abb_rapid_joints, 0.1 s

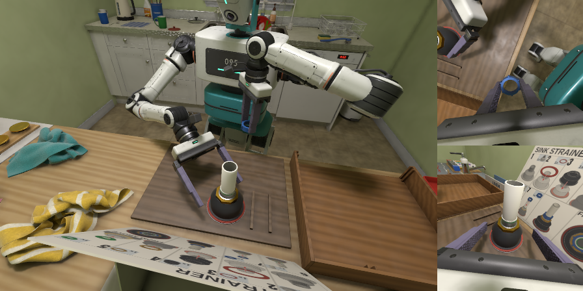R joints 52 22 -61 105 -133 48 12, 520 120 888, 44 76 -47, 87 -50 0, 128. L joints 99 36 -72 135 -68 101 55, 262 118 948, 0 0 -100, -74 -67 0, 51. Torso joints 270. Base. Camera 847 240 1357, -70 -28 -66, -39 92 3
T_ROB_R: MoveAbsJ [52.3,21.7,-61.2,105.5,-132.8,48.0,11.7], vmax, fine, tool0;
T_ROB_R: g_MoveTo 127.6;
T_ROB_L: MoveAbsJ [99.4,36.3,-72.0,135.4,-67.8,100.6,54.7], vmax, fine, tool0;
T_ROB_L: g_MoveTo 50.9;
Set_torso [270.3];
Set_base [0.0,0.0,0.0];

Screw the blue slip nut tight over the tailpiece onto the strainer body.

T_ROB_R: MoveAbsJ [49.0,20.9,-62.3,103.1,-135.1,43.1,9.8], vmax, fine, tool0;
T_ROB_R: g_MoveTo 128.0;
T_ROB_L: g_MoveTo 41.1;
Set_base [-0.1,0.0,0.0];
